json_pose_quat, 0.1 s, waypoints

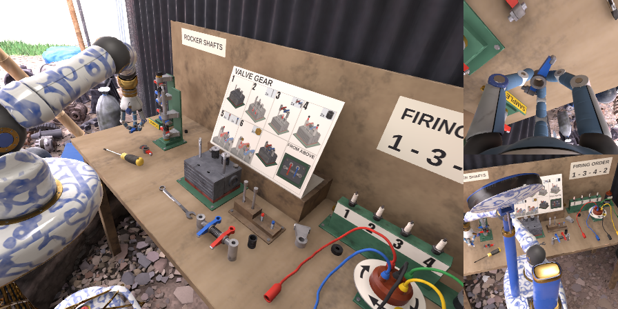R 508 397 60, 1 1 -100, -48 88 0, 21, tips 0 -21 147, 14 9 144, -15 10 145. Base. Camera 85 -620 609, 61 58 -54, 72 -69 7
{"arm": {"position": [0.508, 0.397, 0.060], "rotation": [0.003, -0.247, 0.969, 0.002], "gripper": 0.021, "thumb": [0.000, -0.021, 0.147], "index": [0.014, 0.009, 0.144], "middle": [-0.015, 0.010, 0.145]}, "base": [0.000, 0.000, 0.000]}

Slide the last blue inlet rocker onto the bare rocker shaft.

{"arm": {"position": [0.522, 0.383, 0.160], "rotation": [0.000, 0.073, 0.997, 0.001], "gripper": 0.007, "thumb": [0.000, -0.007, 0.141], "index": [0.009, 0.001, 0.141], "middle": [-0.008, -0.002, 0.139]}}
